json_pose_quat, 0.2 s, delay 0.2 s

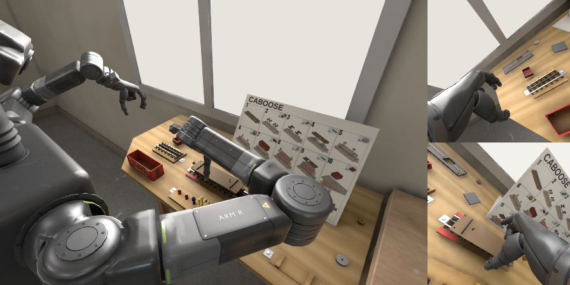R 460 -77 87, -1 -2 -100, 100 2 -1, 68, tips 15 -9 124, 15 105 124, 6 43 74, -10 41 66, -21 39 59. L 441 345 196, 0 0 -100, -100 0 0, 60, tips 15 -9 124, 24 -84 125, 7 -84 126, -10 -40 66, -21 -39 60. Base. Camera 26 -451 586, 62 55 -56, 65 -76 -3
{"right": {"position": [0.460, -0.077, 0.087], "rotation": [0.006, 0.700, 0.714, -0.010], "gripper": 0.068, "thumb": [0.015, -0.009, 0.124], "index": [0.015, 0.105, 0.124], "middle": [0.006, 0.043, 0.074], "ring": [-0.010, 0.041, 0.066], "little": [-0.021, 0.039, 0.059]}, "left": {"position": [0.441, 0.345, 0.196], "rotation": [0.002, 0.708, -0.706, -0.001], "gripper": 0.060, "thumb": [0.015, -0.009, 0.124], "index": [0.024, -0.084, 0.125], "middle": [0.007, -0.084, 0.126], "ring": [-0.010, -0.040, 0.066], "little": [-0.021, -0.039, 0.060]}, "base": [0.000, 0.000, 0.000]}

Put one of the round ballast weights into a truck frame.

{"right": {"position": [0.459, -0.159, 0.095], "rotation": [0.003, 0.665, 0.747, -0.008], "gripper": 0.039, "thumb": [0.015, 0.014, 0.110], "index": [0.015, 0.086, 0.118], "ring": [-0.010, 0.041, 0.065]}, "left": {"position": [0.441, 0.344, 0.197], "middle": [0.006, -0.084, 0.126], "ring": [-0.010, -0.040, 0.065], "little": [-0.021, -0.039, 0.059]}}
